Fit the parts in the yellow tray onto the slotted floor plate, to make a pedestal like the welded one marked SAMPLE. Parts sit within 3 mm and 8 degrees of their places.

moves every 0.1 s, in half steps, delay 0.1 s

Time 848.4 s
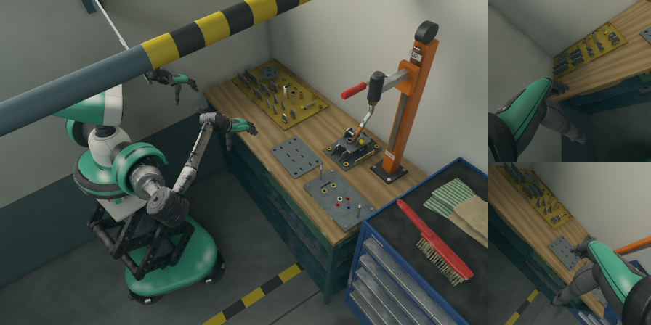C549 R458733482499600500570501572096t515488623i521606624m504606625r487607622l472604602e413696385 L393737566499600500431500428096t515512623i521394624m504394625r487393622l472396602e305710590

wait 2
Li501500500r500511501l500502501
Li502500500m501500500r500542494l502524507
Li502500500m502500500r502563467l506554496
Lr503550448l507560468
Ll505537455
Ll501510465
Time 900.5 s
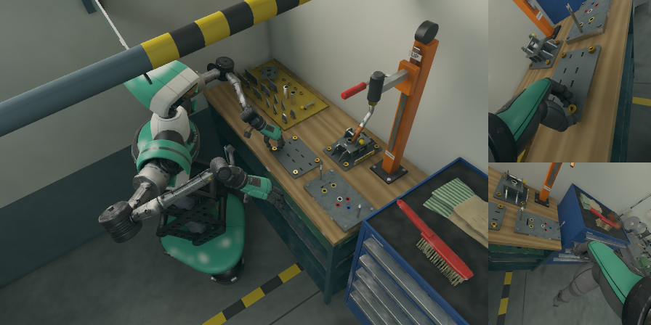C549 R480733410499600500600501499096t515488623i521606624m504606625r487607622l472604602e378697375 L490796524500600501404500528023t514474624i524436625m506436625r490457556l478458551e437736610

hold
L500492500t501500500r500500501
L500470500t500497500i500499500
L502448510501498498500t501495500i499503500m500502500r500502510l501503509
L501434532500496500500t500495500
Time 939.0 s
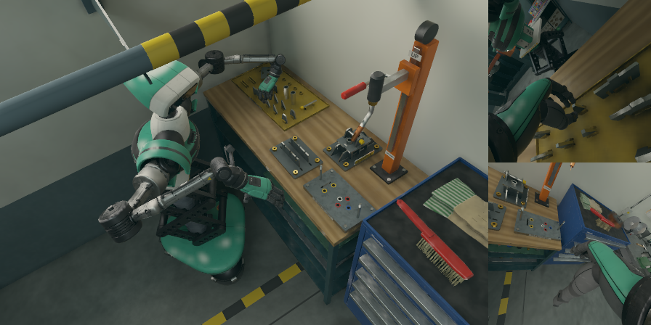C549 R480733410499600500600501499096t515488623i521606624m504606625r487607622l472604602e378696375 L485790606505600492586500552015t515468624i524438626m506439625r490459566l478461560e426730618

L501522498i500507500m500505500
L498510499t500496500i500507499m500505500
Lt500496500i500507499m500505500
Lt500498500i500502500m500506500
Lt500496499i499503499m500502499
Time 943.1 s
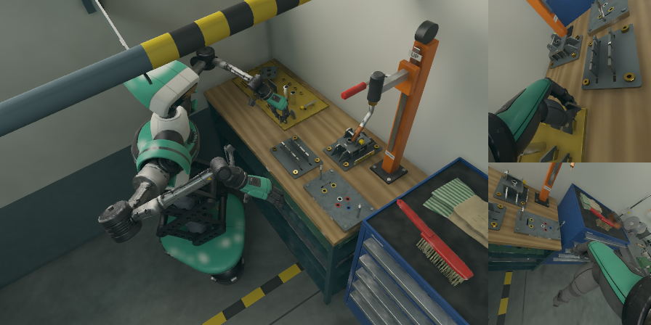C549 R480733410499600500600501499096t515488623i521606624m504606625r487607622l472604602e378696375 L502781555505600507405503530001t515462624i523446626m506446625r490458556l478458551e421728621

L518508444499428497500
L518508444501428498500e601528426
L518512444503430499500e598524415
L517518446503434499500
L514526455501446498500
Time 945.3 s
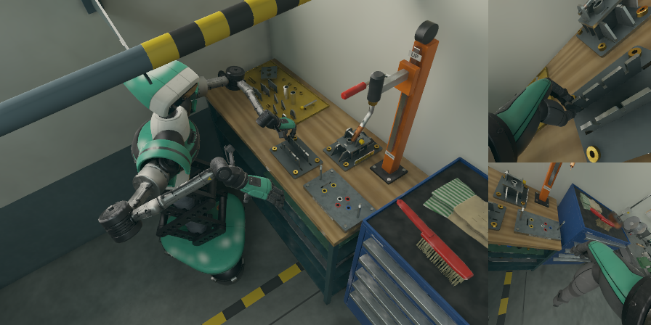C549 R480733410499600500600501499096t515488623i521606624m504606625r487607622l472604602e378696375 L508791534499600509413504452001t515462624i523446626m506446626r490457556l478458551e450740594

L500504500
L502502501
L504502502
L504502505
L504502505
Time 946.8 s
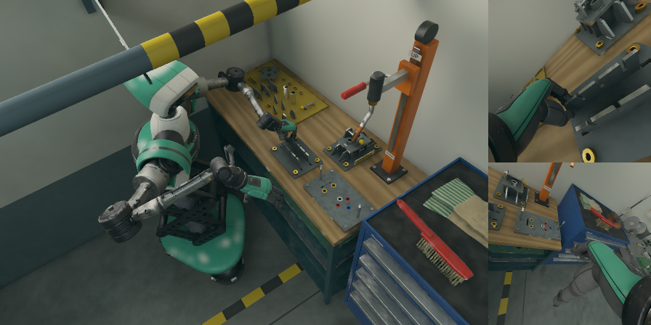C549 R480733410499600500600501499096t515488623i521606624m504606625r487607622l472604602e378696375 L509794534500600509413504452000t514461624i523446626m506446626r490457556l478458551e450742594

Lt500499500i500501500m500501500
Lt500501500i500499500m500499500
Lt500501500i500499500m500498500
Lt500502499i500498499m500498499
Lt500502500i500497500m500497500
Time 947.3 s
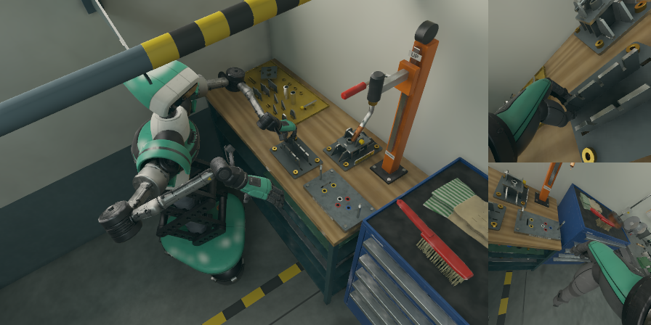C549 R480733410499600500600501499096t515488623i521606624m504606625r487607622l472604602e378696375 L509795534500600509412504452005t514464624i523444626m506443626r490457556l478458551e450742594

Lt500504500i499496500m500497500
Lt500502500i500495500m500496500r500501502l500501501
Lt501501500i500497499m500498499r500501504l500501504
Ll500501503
L500488500i501500500r500501506l501501505
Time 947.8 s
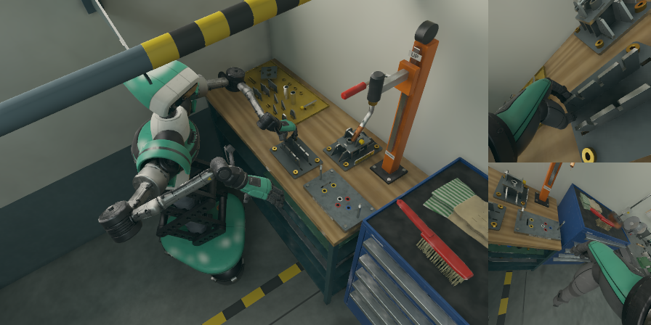C549 R480733410499600500600501499096t515488623i521606624m504606625r487607622l472604602e378696375 L509795534500600509412504452012t515467624i523439625m506439625r490458559l478460554e450742594

L499462502500502500500
L497444510500516500500t500502500i501499500m500498500r500501505l500500503e492468525
L492442528500540500500i500499500l500500502
L489456544500560500500
L489476548500570500500r500500501
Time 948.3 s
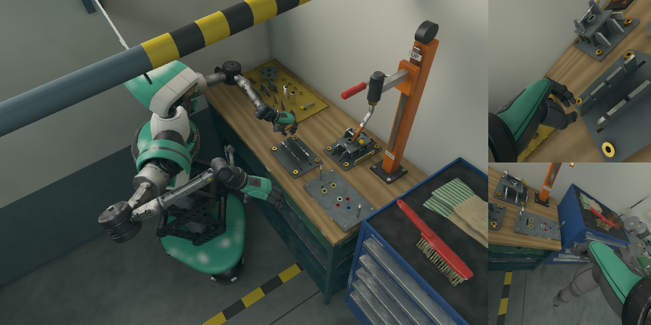C549 R480733410499600500600501499096t515488623i521606624m504606625r487607622l472604602e378696375 L507783539502600509403504477016t515468624i524438625m506438625r490460565l478460558e443734605

L489488548500574500500l501500501
L487496547501574503500
L488498545501574503500l500501501
L490496546500574500500
L489496548500574500500
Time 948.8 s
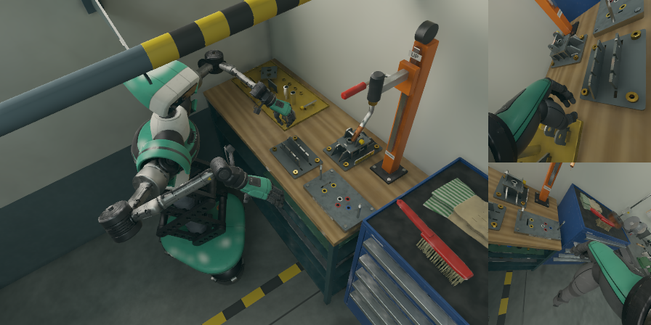C549 R480733410499600500600501499096t515488623i521606624m504606625r487607622l472604602e378696375 L504781551506600508410502544016t515468624i524438625m506437625r490460566l478461560e422728620

L489496551500574500500
L491496552499574502500
L489496551499574502500
L489496551500574500500
L489496551500574500500e513498496
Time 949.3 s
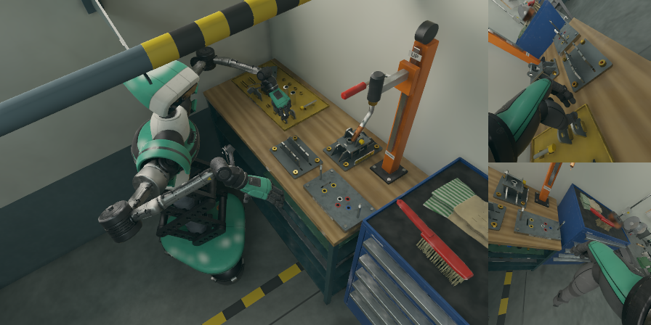C549 R480733410499600500600501499096t515488623i521606624m504606625r487607622l472604602e378696375 L501780565510599503460501591016t515468624i524438625m506437625r490460566l478461560e415726623

L489498548499574502500
L488496545499574502500
L489498544502574501500
L489498544502576501500
L489498544502576501500
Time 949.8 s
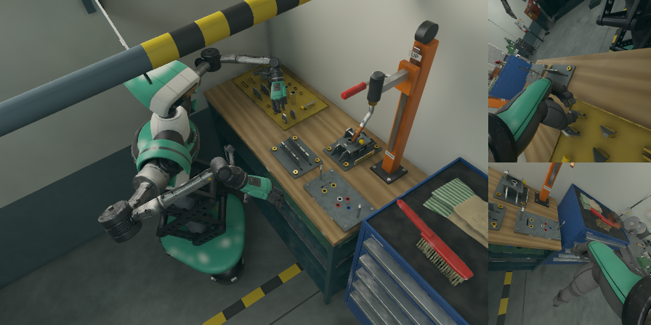C549 R480733410499600500600501499096t515488623i521606624m504606625r487607622l472604602e378696375 L498779577510599496528502596016t515468624i524438625m506437625r490460566l478461560e424728620

L489498544502574501500
L489496544504572502500e545496474
L489496544504570502500
L491500538504560502500
L493508526504540502500
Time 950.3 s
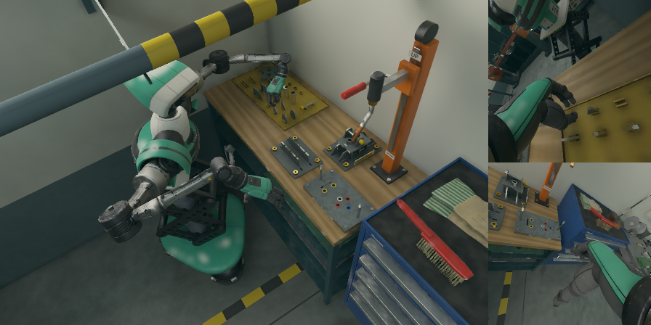C549 R480733410499600500600501499096t515488623i521606624m504606625r487607622l472604602e378696375 L495778589506599491580501561016t515468624i524438625m506437625r490460566l478461560e434728614

L495512513502522501500
L497508505502510501500
L499504502502504501500
hold
hold
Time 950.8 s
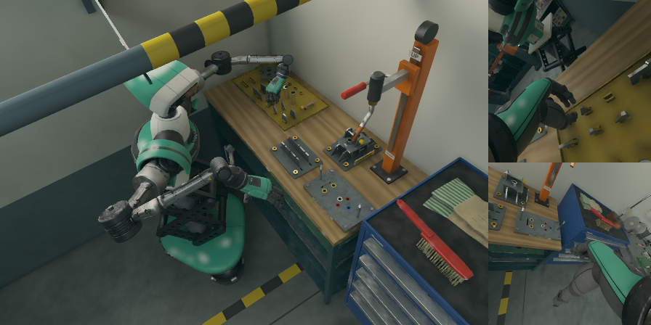C549 R480733410499600500600501499096t515488623i521606624m504606625r487607622l472604602e378696375 L495780591505599491586500552016t515468624i524438625m506437625r490460566l478461560e435728613

hold
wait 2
L497522501
L497546501
L497554501502500501500
L499548502t500498500i500503500m500502500
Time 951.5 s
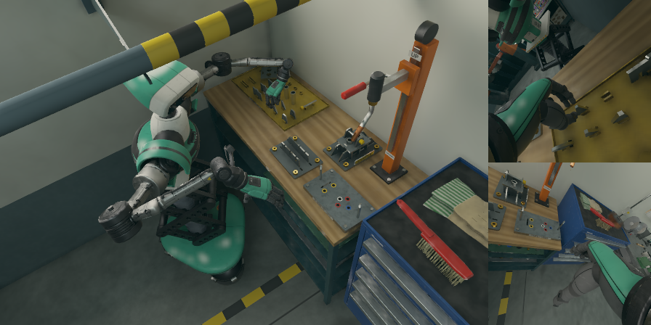C549 R480733410499600500600501499096t515488623i521606624m504606625r487607622l472604602e378696375 L494787591504600492586501552016t515468624i524438625m506437625r490460566l478461560e435731612

L500536500500500500500t500496500i500505500m500504500
L500522500i500505500m500504500
L500510500t500497500i500505500m500505500
Lt500497500i500505500m500504500
Lt500497500i500506500m500505500
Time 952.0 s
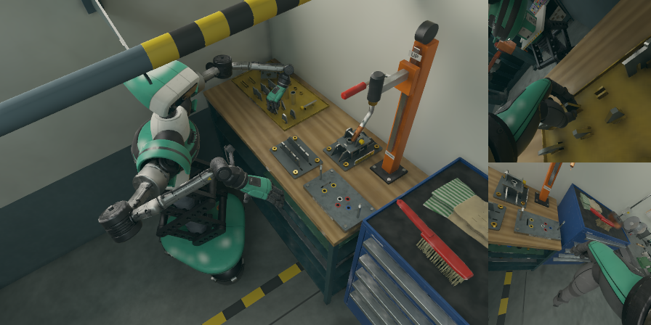C549 R480733410499600500600501499096t515488623i521606624m504606625r487607622l472604602e378696375 L494793591504600492586501552005t515464624i524444626m506444625r490460566l478461560e436733611

Lt500498500i500501499m500505500
Lt500501500m500502500
Lt501492498i499506498m500502498r500500499l501500499
Lt502485494i498510497m500505496r500500497l501500497
L500496500t502479492i497512496m500508495
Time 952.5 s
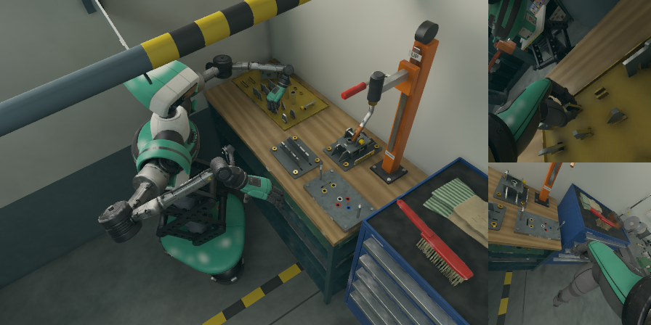C549 R480733410499600500600501499096t515488623i521606624m504606625r487607622l472604602e378696375 L494793591504600492586501552002t515462624i525446626m506445625r490460565l479461559e436733611

L500490500t502482493r500500497l501499497
L500478500i497512495r500500497l501499497
L500468500m499509496e498484504
L500450496500494500500r500500497l500500498e496478507
L501438489500486500500
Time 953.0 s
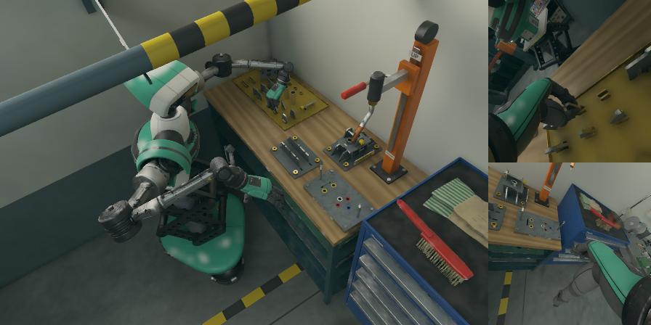C549 R480733410499600500600501499096t515488623i521606624m504606625r487607622l472604602e378696375 L494786590505600492585500553001t515462624i525447625m507446625r490460561l479460554e435730612

L501452476499464502500t502482493i496510496r500499497l500500498
L501474460497444501500
L501492455497434501500
L501500455497430501500r500499498l500499499
L501502455497430501500
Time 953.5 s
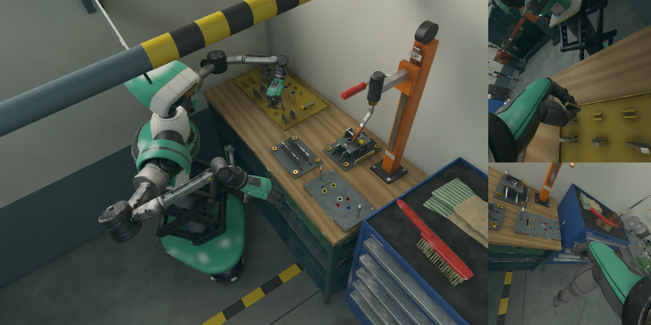C549 R480733410499600500600501499096t515488623i521606624m504606625r487607622l472604602e378696375 L495779581507600495549501587001t515462624i523447626m507446625r490459557l479460552e427729618

L502502454498430499500e449490525
L502504454498430499500t503482493r499499499l500499499e450484523
L501504455496430500500
L501504455496430500500
L503502454498430499500
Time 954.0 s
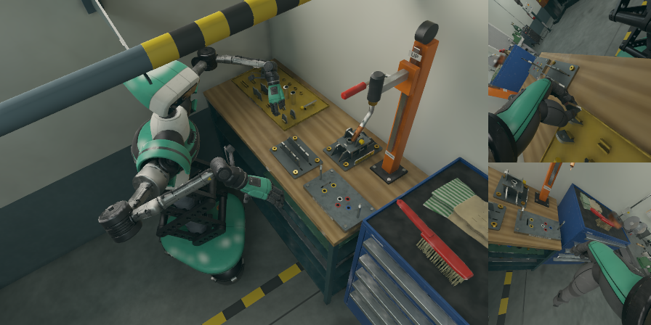C549 R480733410499600500600501500096t515488623i521606624m504606625r487607622l472604602e379696375 L495780568509600499486502599001t515462624i523447626m507446625r490458556l478458551e415726623

L502504452498430499500
L502504449498432499500
L500504448498432499500
L500504448497432496500
L502504449497432496500
